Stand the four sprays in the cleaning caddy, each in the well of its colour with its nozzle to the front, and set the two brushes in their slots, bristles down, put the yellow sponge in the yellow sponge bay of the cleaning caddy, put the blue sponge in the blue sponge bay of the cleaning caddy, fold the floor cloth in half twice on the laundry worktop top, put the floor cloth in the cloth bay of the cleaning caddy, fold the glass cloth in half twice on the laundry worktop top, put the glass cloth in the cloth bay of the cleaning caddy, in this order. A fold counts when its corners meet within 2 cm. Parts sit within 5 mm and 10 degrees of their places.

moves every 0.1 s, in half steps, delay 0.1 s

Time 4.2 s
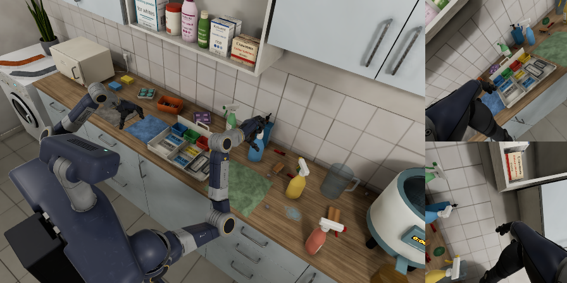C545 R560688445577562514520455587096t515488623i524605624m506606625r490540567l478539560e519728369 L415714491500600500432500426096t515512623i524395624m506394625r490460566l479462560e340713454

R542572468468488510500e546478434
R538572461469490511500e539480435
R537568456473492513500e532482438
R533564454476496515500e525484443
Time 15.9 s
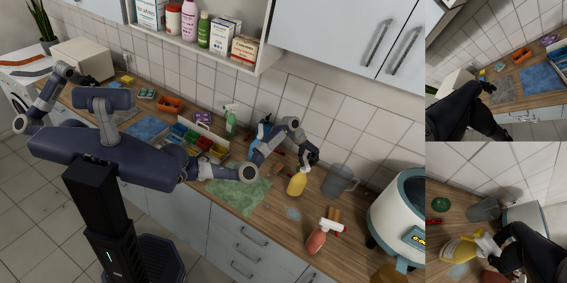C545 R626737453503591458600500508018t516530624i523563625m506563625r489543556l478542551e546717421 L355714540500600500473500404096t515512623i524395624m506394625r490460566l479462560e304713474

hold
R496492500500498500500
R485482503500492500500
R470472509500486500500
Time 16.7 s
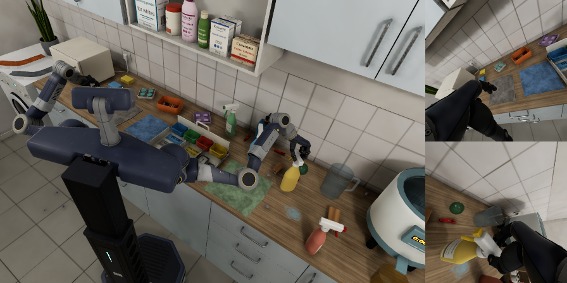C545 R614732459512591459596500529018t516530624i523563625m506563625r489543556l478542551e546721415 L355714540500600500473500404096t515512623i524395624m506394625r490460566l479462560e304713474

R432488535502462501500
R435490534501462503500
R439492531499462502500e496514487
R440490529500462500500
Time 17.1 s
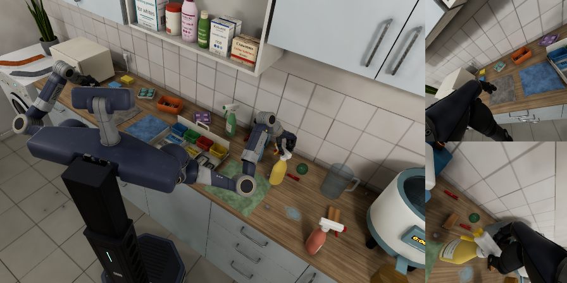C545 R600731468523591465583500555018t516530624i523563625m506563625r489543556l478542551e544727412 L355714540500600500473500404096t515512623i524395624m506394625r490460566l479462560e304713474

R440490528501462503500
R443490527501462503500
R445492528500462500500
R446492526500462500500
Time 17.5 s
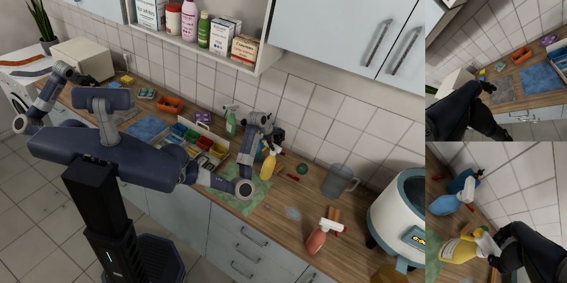C545 R589729475532591473564500577018t516530624i523563625m506563625r489543556l478542551e543731410 L355714540500600500473500404096t515512623i524395624m506394625r490460566l479462560e304713474

R446490526502462501500
R447490524501462503500e498504499
R447490524499462502500e500500500
R447490524500462500500
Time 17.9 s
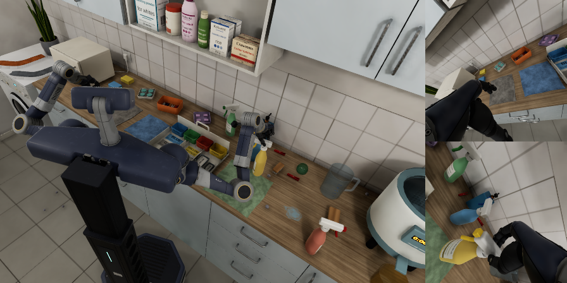C545 R577728481538591483538501592018t516530624i523563625m506563625r489543556l478542551e542733409 L355714540500600500473500404096t515512623i524395624m506394625r490460566l479462560e304713474

R447490524502462501500
R449490525502462501500
R449490525500462500500
R449490523499462502500
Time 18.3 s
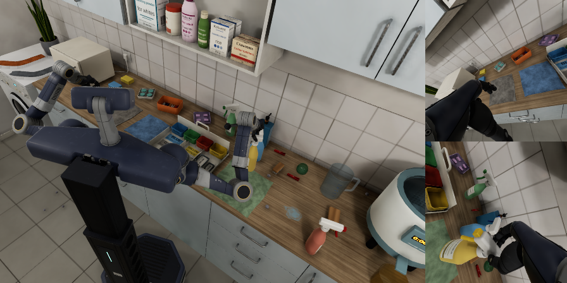C545 R566727488542591496510500600018t516530624i523563625m506563625r489543556l478542551e541734411 L355714540500600500473500404096t515512623i524395624m506394625r490460566l479462560e304713474

R449490525499462502500
R450490526500462500500
R449490528502462501500e502498514
R448490529501462503500e502496517
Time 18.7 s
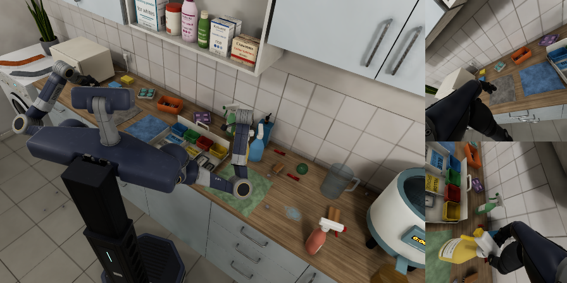C545 R556726495541591507480501598018t516530624i523563625m506563625r489543556l478542551e541735414 L355714540500600500473500404096t515512623i524395624m506394625r490460566l479462560e304713474

R450490530500462500500e501496523
R449490532500462500500e500494530
R448492534500462500500e499494531
R447492538500462500500e498492538
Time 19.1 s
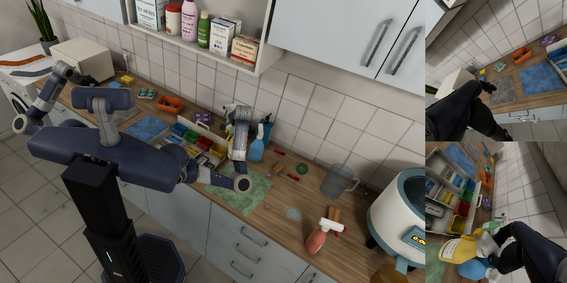C545 R546725501538591518456501590018t516530624i523563625m506563625r489543556l478542551e542733419 L355714540500600500473500404096t515512623i524395624m506394625r490460566l479462560e304713474

R446492542499462502500e497488544
R446494546499464502500e496486547
R446500551500464500500
R448504552502464501500
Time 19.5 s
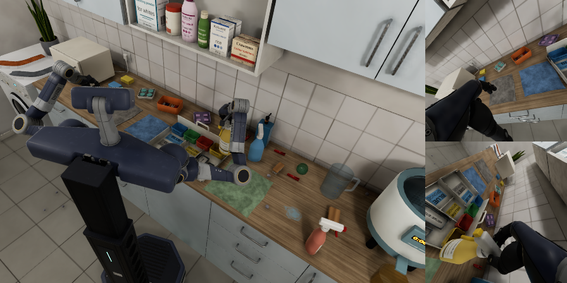C545 R533724513530591528430501571018t516530624i523563625m506563625r489543556l478542551e541731428 L355714540500600500473500404096t515512623i524395624m506394625r490460566l479462560e304713474

R460512542502472501500
R476516528500482500500
R490510511500490500500
hold
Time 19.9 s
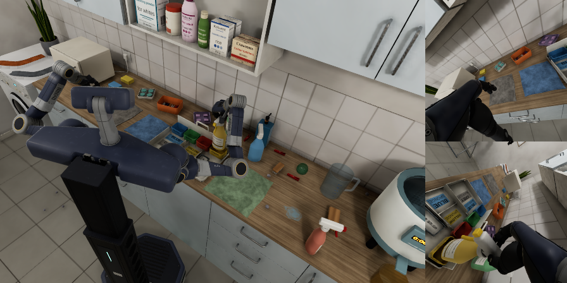C545 R525728523524591533418501557018t516529624i523563625m506563625r489543556l478542551e539731437 L354714540500600500473500404096t515512623i524395624m506394625r490460566l479462560e303713474

hold
hold
hold
hold
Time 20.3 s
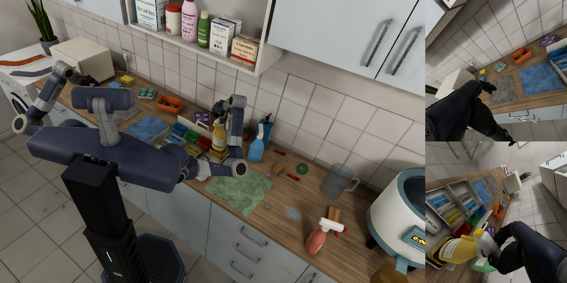C545 R525728522523591533417501556018t516529624i523563625m506563625r489543556l478542551e538731437 L355714540500600500473500404096t515512623i524395624m506394625r490460566l479462560e303713474

hold
hold
R500496496t499520494i499489497
hold
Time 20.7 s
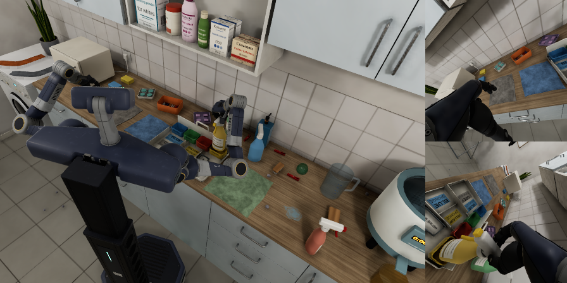C545 R525728523523591533417501556018t516529624i523563625m506563625r489543556l478542551e538731437 L355714540500600500473500404096t515512623i524395624m506394625r490460566l479462560e303713474

hold
hold
R504506497502502501500
R506516497502504501500
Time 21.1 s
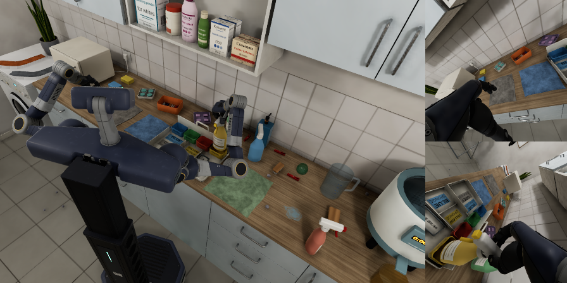C545 R526728522523591533417501556018t514529624i524562626m506563625r489543556l478542551e538731437 L355714540500600500473500404096t515512623i524395624m506394625r490460566l479462560e304713474

R505520496502504501500t501521493
R502518496
R499510497
hold
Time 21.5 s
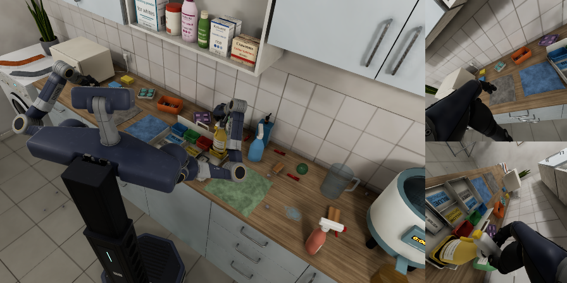C545 R527733522523591534419499558018t514529624i524562626m506563625r489543556l478542551e537735435 L355714540500600500473500404096t515512623i524395624m506394625r490460566l479462560e303713474

hold
hold
R497510496500502500500
R496526498500504500500t502521493
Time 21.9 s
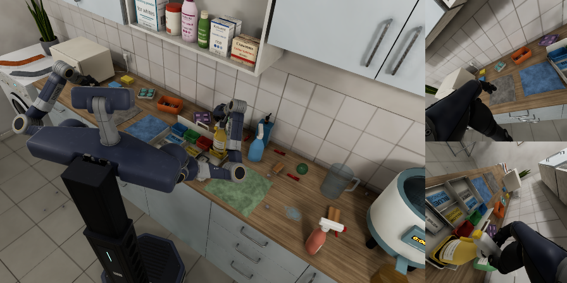C545 R527734523524591534419499558018t514529624i524562626m506563625r489543556l478542551e537736435 L354714540500600500473500404096t515512623i524395624m506394625r490460566l479462560e304713474

R498534499500504500500e495520488
R499532497500504500500
R497518496
R497502496
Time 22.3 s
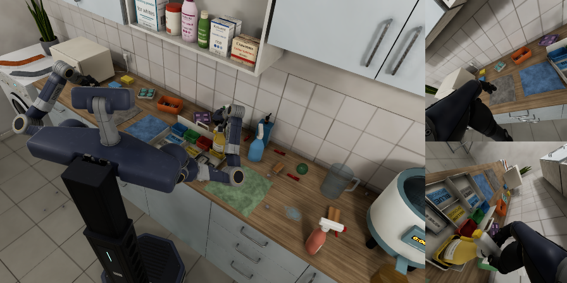C545 R526742523524591533421499561018t515529624i524563626m506563625r489543556l478542551e536740433 L355714540500600500473500404096t515512623i524395624m506394625r490460566l479462560e303713474

hold
hold
R501498498t502516495i499492497m499493497
Rt501505499i500497499m500497499
R499498497t500499500i500501500m500501500
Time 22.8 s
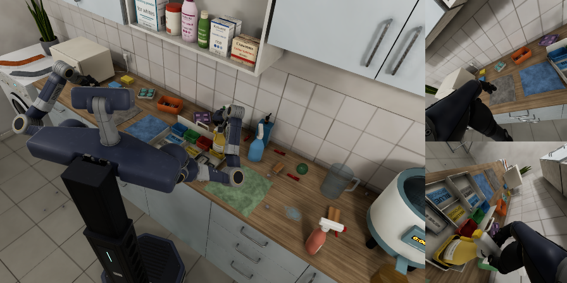C545 R526742523524591533421499561019t515529624i524563625m506563625r489543556l478542551e536741432 L354714540500600500473500404096t515512623i524395624m506394625r490460566l479462560e304713474

Rt500498500i500502500m500502500
Rt500497500i500504500m500503500
Rt500496500i500504500m500504500
Rt500489500i500512500m500512500r500498504l500499504
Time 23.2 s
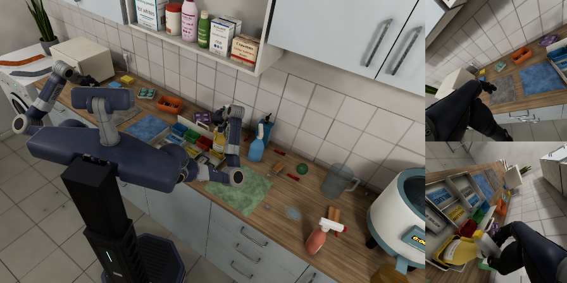C545 R526742523524591533421499561025t515526625i524566625m506566625r489543556l478542551e536741433 L354714540500600500473500404096t515512623i524395624m506394625r490460566l479462560e304713474

Rt500488500i499513500m500513500l500499503
Rt500491500r500498507l501498506
Rr500500504l501500503
Rr500500504l500500503
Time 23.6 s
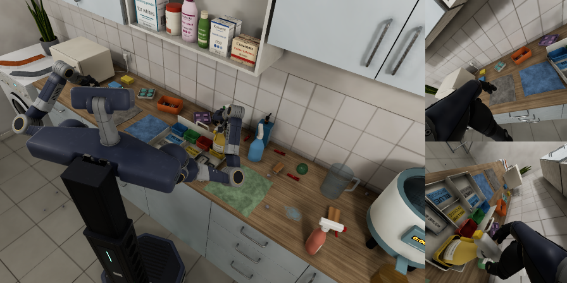C545 R526742523524591533421499561049t515514625i523579626m506579625r490541561l478540555e536741433 L354714540500600500473500404096t515512623i524395624m506394625r490460566l479462560e304713474

Rl500500502
R499496497r500500502
R498482495r500500502
R497464494500502500500l501500501
R497438501501506498500r500499501
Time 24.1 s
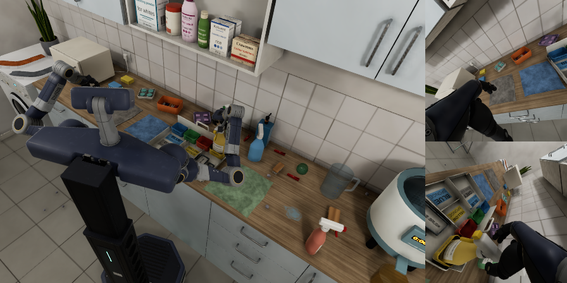C545 R526740522524591533421500561051t515514625i523579626m506579625r490541565l478540558e536740433 L354714540500600500473500404096t515512623i524395624m506394625r490460566l479462560e304713474

R502422514504512497500
R512432554507522495500l500499501e507440542
R524452592509530491500e496442555
R533474610510536489500e485452564
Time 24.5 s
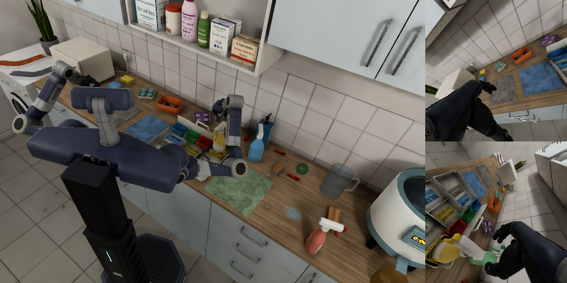C545 R527726528530590532427500568051t515514625i523579626m506579625r490540566l479539559e538729439 L354714540500600500473500404096t515512623i524395624m506394625r490460566l479462560e304713474

R536490616511538488500e476458568
R538500617510540485500e467464568
R538508613511538483500e460466567
R538524596508532484500
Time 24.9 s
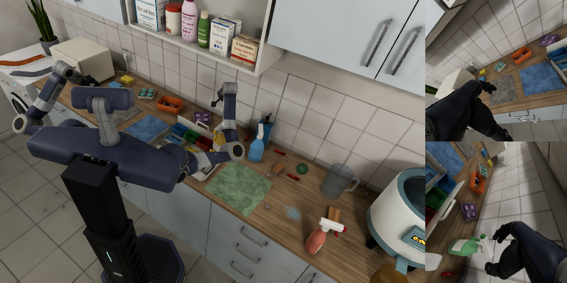C545 R536723553546585527449500586051t515514625i523579626m506579625r490540566l478539560e533719454 L354714540500600500473500404096t515512623i524395624m506394625r490460566l479462560e304713474

R536536578506526488500
R528540546505518491500
R519536519504510493500
R512522504
